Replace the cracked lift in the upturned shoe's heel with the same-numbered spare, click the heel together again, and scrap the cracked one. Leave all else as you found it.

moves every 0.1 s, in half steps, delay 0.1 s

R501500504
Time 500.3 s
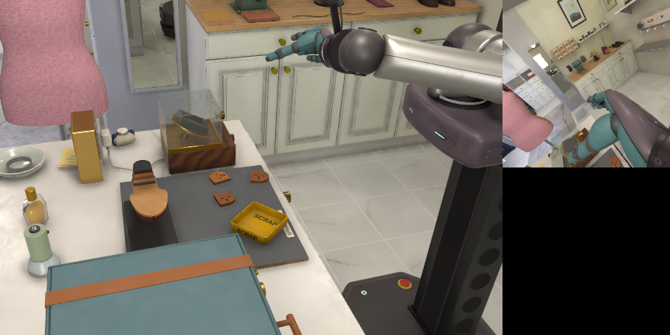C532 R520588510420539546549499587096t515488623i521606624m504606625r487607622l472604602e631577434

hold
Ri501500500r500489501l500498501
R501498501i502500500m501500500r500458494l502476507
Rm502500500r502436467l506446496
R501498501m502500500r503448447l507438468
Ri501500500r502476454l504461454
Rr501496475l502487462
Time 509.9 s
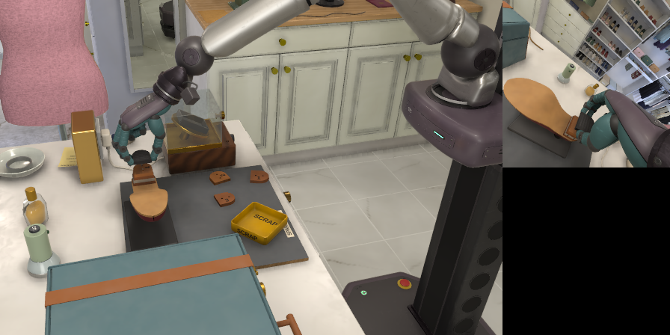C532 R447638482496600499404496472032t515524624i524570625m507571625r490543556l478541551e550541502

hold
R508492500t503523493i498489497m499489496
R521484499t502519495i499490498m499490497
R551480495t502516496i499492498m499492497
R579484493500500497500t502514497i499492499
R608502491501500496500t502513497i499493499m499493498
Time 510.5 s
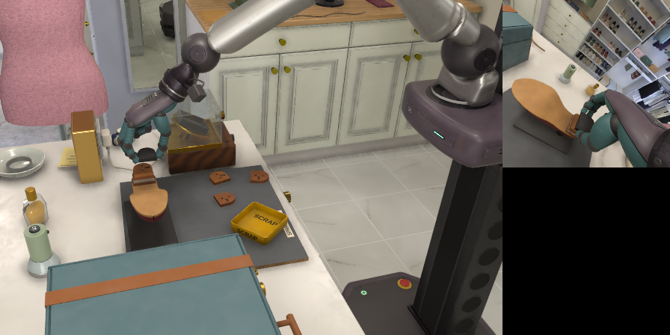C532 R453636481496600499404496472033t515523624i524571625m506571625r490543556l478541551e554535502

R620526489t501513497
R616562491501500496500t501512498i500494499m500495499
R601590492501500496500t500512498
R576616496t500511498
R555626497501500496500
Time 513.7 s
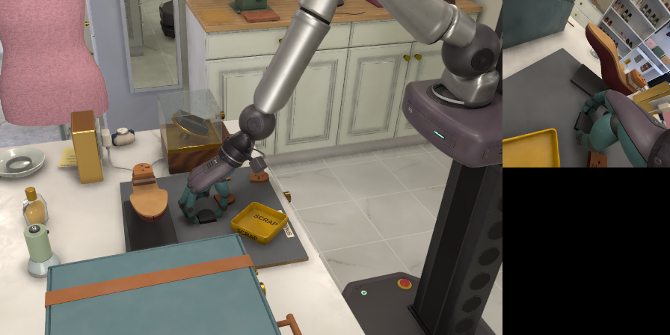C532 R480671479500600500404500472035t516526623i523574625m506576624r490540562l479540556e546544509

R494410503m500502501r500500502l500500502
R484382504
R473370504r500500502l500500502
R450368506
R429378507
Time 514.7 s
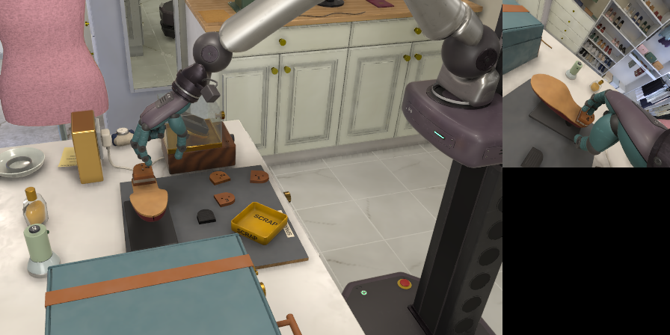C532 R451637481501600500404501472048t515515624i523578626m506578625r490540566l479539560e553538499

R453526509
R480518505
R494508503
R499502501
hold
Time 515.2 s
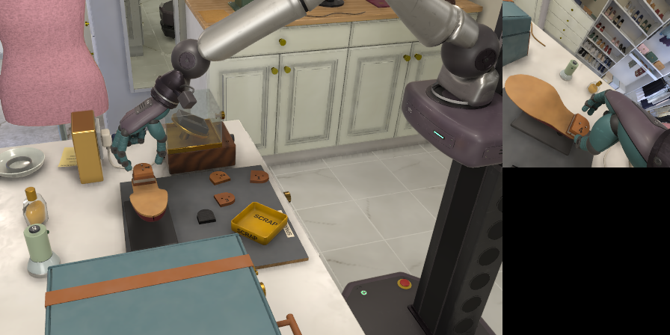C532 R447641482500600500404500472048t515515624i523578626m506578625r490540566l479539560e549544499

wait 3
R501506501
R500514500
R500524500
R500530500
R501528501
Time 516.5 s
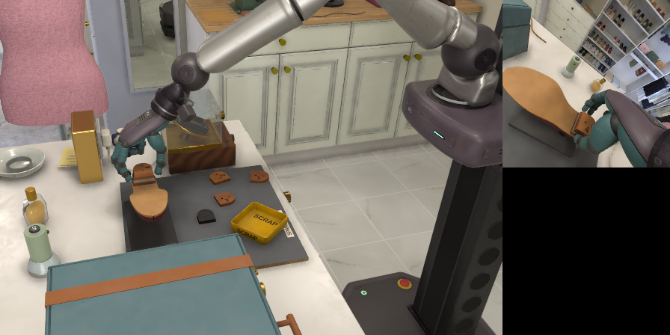C532 R446647482500600500404500472048t515515624i523578626m506578625r490540566l479539560e546547500

Rt500505500i500495500m500495500
hold
Rt500505500i500495500m500495500
Rt500504500i500494500m500495500
Rt500501500i500498500m500499500
Rt500506499i500497499m500498499r500500498l500500499
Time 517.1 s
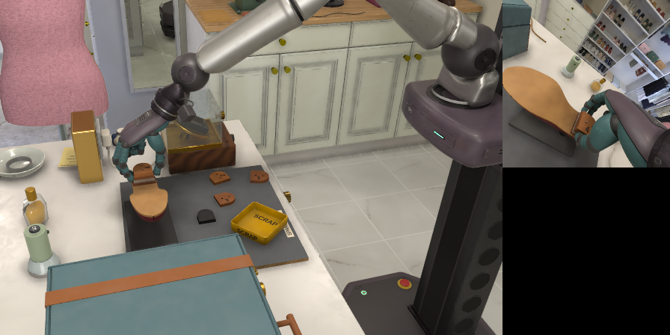C532 R446647482500600500404500472039t515519624i524573626m506573626r490540566l479539560e546547500

Rt501510498i500496498m500496498r500500497l501500497
hold
Rt501510499i499494499m500495499r500500497
Rr500500497l500500498
Rl500500498
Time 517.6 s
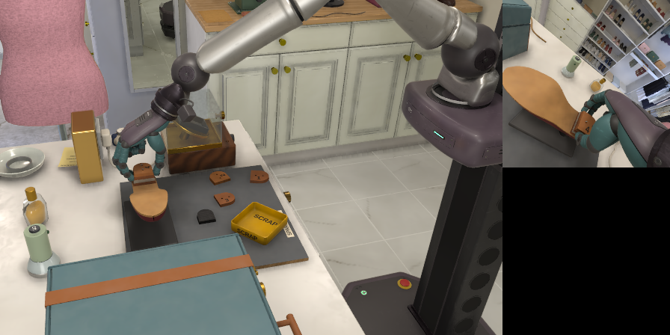C532 R446647482500600500404500472038t515520624i524572625m507573625r490540562l479539556e546547500

Rr500500497l500500498
Rr500500497l500501498
R501492501
R501484501r500501497l500501498
R503470503
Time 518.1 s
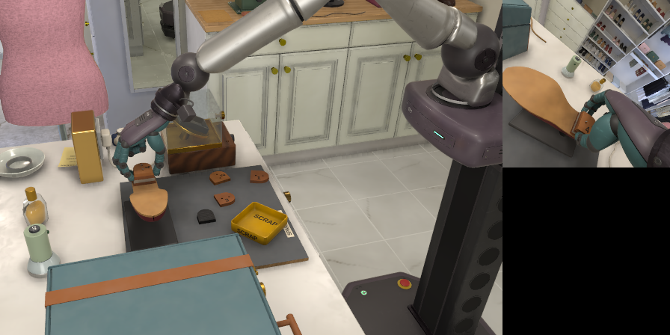C532 R446647482500600500404500472038t515520624i523572625m507573625r490540559l479540553e546547500

R504460501
R518454499r499501499l500501498
R544452497
R577464493
R608482491r500502499
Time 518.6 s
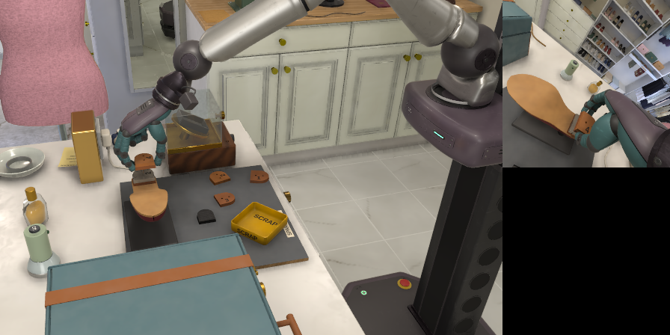C532 R452638481500600500404500472038t515520625i523572625m507573625r490542556l478542551e552539500

R623516487
R623550489
R605586491
R582612493
R557624495
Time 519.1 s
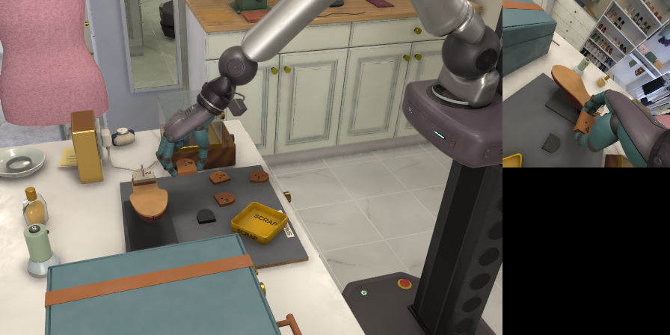C532 R473647479500600500404499472038t515520625i523572625m507573625r490543556l478542551e557531504

R537620498
R520600500
R511574500
R504548501
R503530500
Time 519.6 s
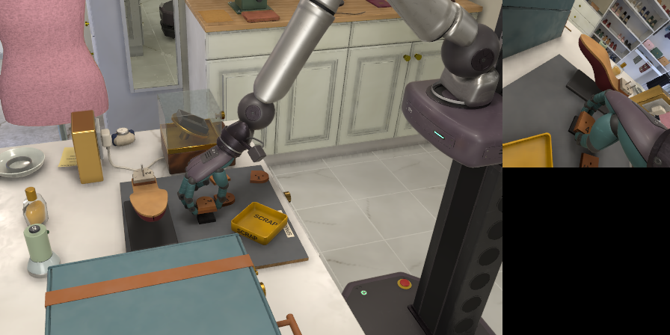C532 R480670478500600500404500471038t515520625i523572625m507573625r490543556l478542551e547543509

R501516501
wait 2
R501502501t500508499i500496500m500496499
Rt500503500i500499500m500499500
Rt500499500i500501500m500501500
Rt500497500i500503500m500503500
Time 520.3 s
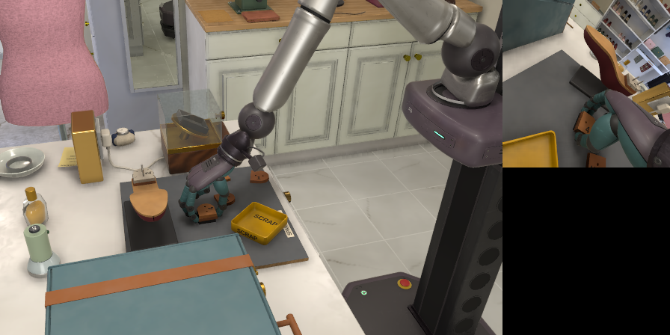C532 R480672478500600500404500472039t515519625i524573626m507573625r490543556l478542551e546544510

Rt500495500i500505500m500505500
Rt500494500i500506500m500507500r500498504l500499504
Rt500496500m500504500l500499503
Rt500499500r500498507l501498506
Rr500500504l500499503
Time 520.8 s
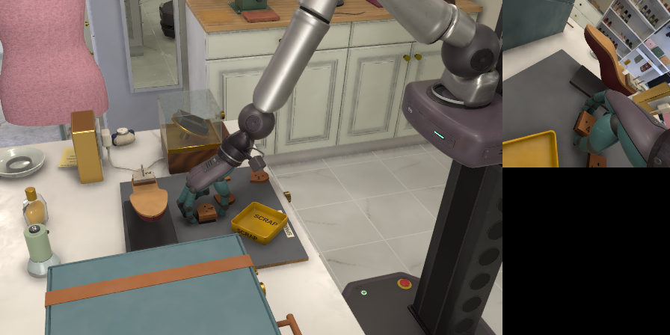C532 R480672478500600500404500472051t515513625i524579625m507580625r490541561l478540555e546545510

Rr500500502
Rr500500502l500500502
hold
R501496501r500500502
R501486501r500500502l501500502
R501472501
R500452500
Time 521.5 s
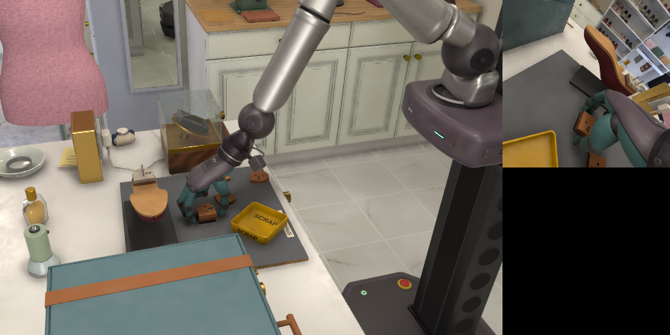C532 R480671478500600500404500472051t515514625i524580625m507580625r490541565l479539559e547543510

R499434501r500499501
R491408503
R482384504
R459370506
R436372509
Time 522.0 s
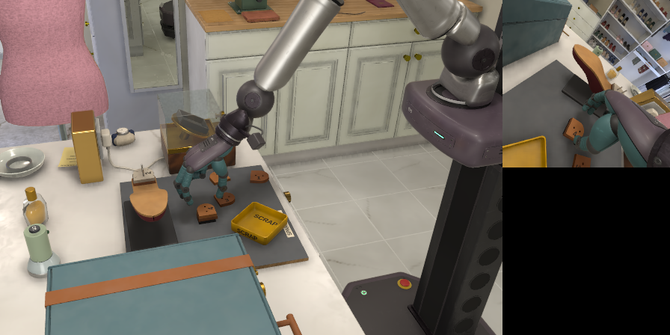C532 R478654479500600500404500472051t515514625i524580625m507580625r490540566l479539559e557532505

R406394512e515498458
R384424515
R375464515
R382496513
R414518511
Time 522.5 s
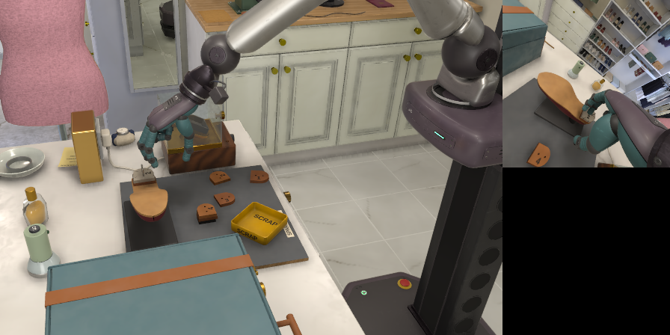C532 R456637481500600500404500472051t515514625i524580625m507580625r490540566l479539559e554538499

R448526509
R477518505
R491510503
R499502501
hold
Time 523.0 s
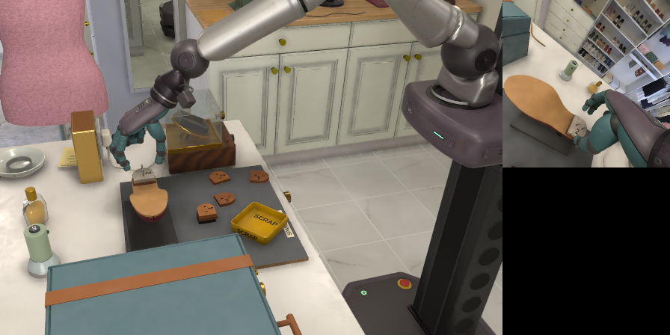C532 R446641482500600500404500472051t515514625i524580625m507580625r490540566l479539559e548544499

hold
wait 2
R501508501
R503520500
R504534501
R504540501
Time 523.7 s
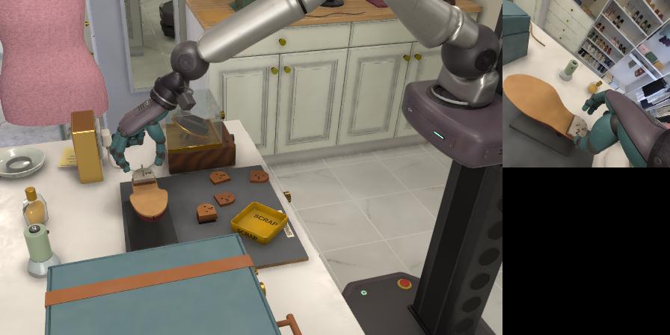C532 R447643482500600500404500472051t515514625i524580625m507580625r490540566l479539559e548546499

R503536503
R501526501
R501514501
hold
hold
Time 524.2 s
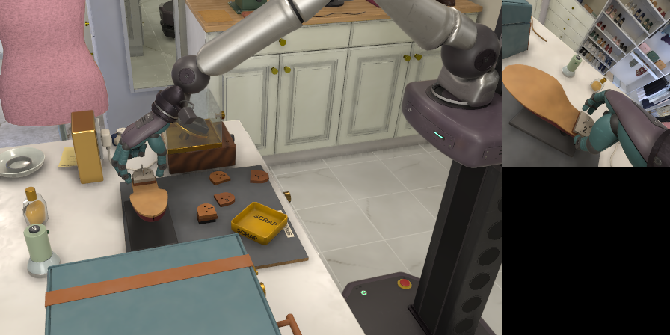C532 R447649482500600500404500472051t515514625i524580625m507580625r490540566l479539559e546548500

hold
Rt500505500i500495500m500495500
hold
Rt500505500i500495500m500495500
Rt500505500i500495500m500495500
Rt500501500i500499500m499500500
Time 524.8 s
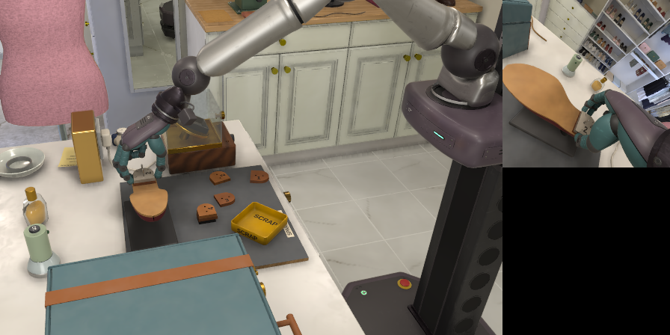C532 R447649482500600500404500472042t515518625i524575626m507575626r490540566l479539559e546548500

Rt500504499i500498499m499498499r500500499
Rt500509498i500496499m500496498r500500497l500500498
Rt501510498i499495499m500494498
Ri499494500r500500497l501500497
Rt501509498i499494499r500500497
Rr500500497l501501498
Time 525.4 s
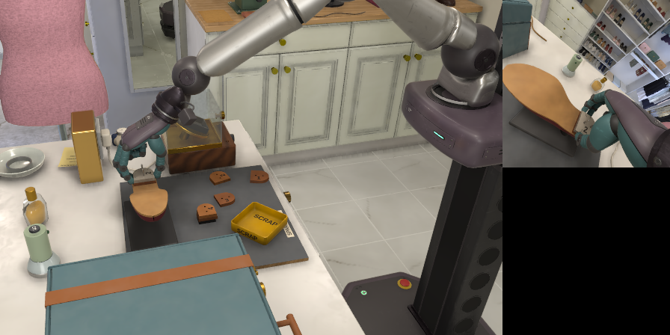C532 R447649482500600500404500472040t515520624i523575626m506575625r490540563l479540557e546548500

Rr500500497l500500498
hold
Rr500500497l500500498
hold
R501492501
R501482501r500501498l500501498
